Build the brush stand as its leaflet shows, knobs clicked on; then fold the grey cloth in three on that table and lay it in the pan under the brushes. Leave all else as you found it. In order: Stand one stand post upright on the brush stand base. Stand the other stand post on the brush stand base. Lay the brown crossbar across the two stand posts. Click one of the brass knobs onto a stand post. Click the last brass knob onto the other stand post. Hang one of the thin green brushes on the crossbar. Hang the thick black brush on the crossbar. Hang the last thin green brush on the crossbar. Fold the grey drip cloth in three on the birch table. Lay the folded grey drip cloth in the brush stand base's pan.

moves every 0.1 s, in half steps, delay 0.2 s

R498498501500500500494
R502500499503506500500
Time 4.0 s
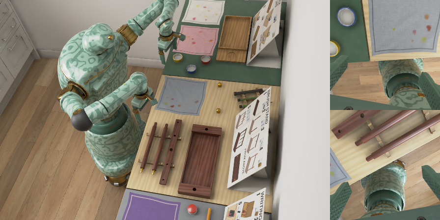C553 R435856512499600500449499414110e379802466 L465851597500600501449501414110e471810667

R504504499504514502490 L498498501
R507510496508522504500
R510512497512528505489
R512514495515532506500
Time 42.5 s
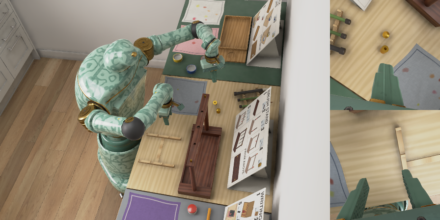C553 R460881516500600500477500403052e433804452 L520858553505598480403501478000e507835627

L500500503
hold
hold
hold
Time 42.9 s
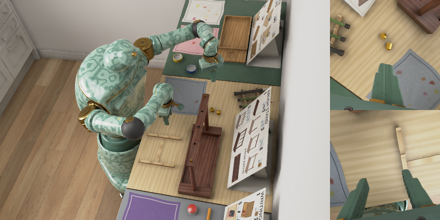C553 R460881516500600500477500403052e432804452 L519856551505598480403500476000e507834626

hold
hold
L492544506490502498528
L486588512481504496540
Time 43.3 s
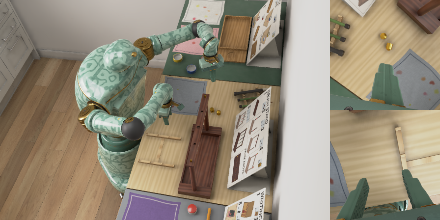C553 R460881516500600500477500403052e432804452 L519856551505598480403500476000e507834627

L486610517476504494540
L484608516474504493519
L482606515474504493500
L484598516476504494500
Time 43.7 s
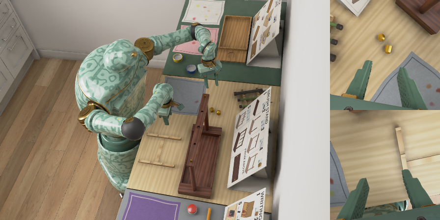C553 R460881516500600500477500403052e432804452 L517874554507594467402500479050e499851640

L491562511486502496500
hold
hold
L500498500500500500500
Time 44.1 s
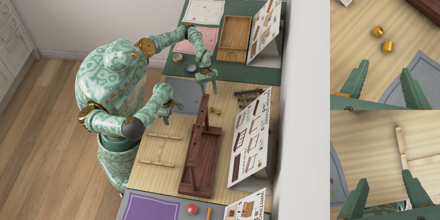C553 R460881516500600500477500403052e432804452 L514890556509588454402500481050e491856650

hold
L499502496
L503516466
L507532440
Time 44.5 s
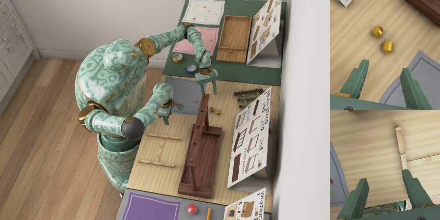C553 R460881516500600500477500403052e432804452 L514890556509588454402500481050e491856650

L508550441
L503558461
L500554482
L500544494
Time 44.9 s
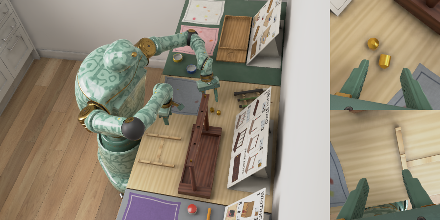C553 R460881516500600500477500403052e432804452 L515900545509588454402500481050e495866639

L500526500
hold
L498500501
L498500501500500500460
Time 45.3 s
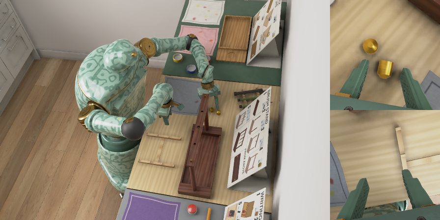C553 R460881516500600500477500403052e432804452 L515906544509588454402500481050e494869639

L500500500500500500460
L500498500500500500460
L500498500500500500479
hold
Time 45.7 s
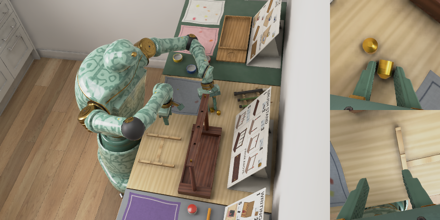C553 R460881516500600500477500403052e432804452 L515906544509588454402500481020e494869639

hold
R489482483 L497480500502502499500
R476464462 L497464500503506495500
R464446444 L497458500507514486500e511490491
R457438434 L500462500510522481500
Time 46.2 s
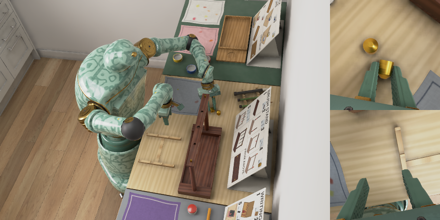C553 R458878514500600500477500403052e428802449 L515904544509588454402501482020e495867639

R455432428 L502462499512526477500
R457432427 L500458497513526476500
R455432428 L497452497513526476500
R455434431 L496448495513526476500
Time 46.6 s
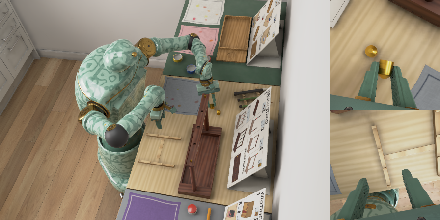C553 R450865500500600500477500403052e410797437 L516896544515590459401516498020e498864635

R463442440 L496444493513526476500
R470456452 L498442491513526476500
R482474473 L498442491513526476500
L497440490513526476500
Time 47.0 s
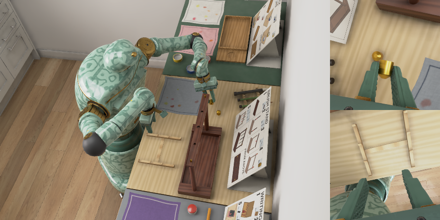C553 R442853486501600501477501403052e393796430 L515885543525590464408533519020e502858630

L497442490512526477500
L495440488512526477500
L494440487513526476500
L494440484513526476500
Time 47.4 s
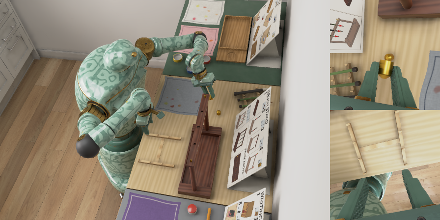C553 R440851484500600500477500403052e392796430 L515871540535588467422547542020e507851624

L494442484513526476500
L494442484512526477500e511468467
L495442481511526475500
L495446481511526475500
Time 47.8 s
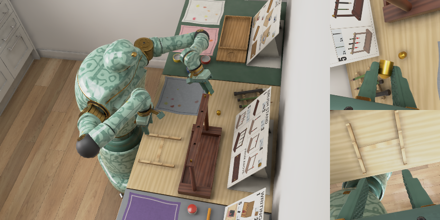C553 R440851484500600500477500403052e392796430 L514859537544584467442554561020e509843618

L495446481513526476500
L493448480513526476500
L493450477513526476500
L493452477511526475500
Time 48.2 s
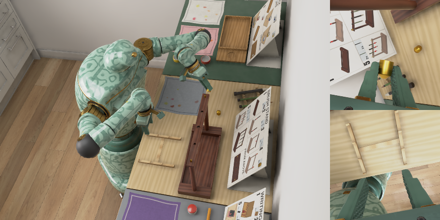C553 R440851484500600500477500403052e392796430 L513849533551579466462556573020e511835611

L492454478511526475500
L492458478511526475500
L492460475513526476500
L495460475513526476500e499482477
